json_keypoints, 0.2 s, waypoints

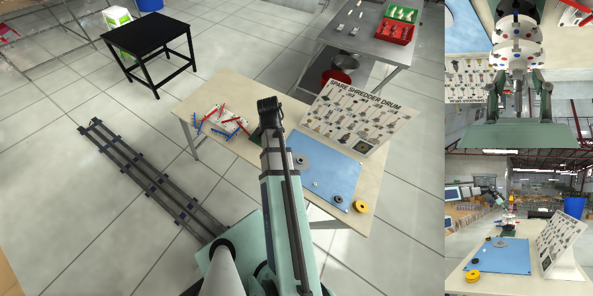R 468 522 203, 57 22 -79, -36 93 -1, 52. Base. Camera -10 226 783, 26 42 -87, 85 -53 0
{"arm": {"points": [400.3, 496.1, 298.4, 481.6, 488.4, 203.3, 455.2, 555.8, 202.8]}, "base": [0.0, 0.0, 0.000]}

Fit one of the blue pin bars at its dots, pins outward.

{"arm": {"points": [370.7, 506.6, 329.6, 438.6, 518.8, 229.1, 418.4, 556.0, 229.0]}}
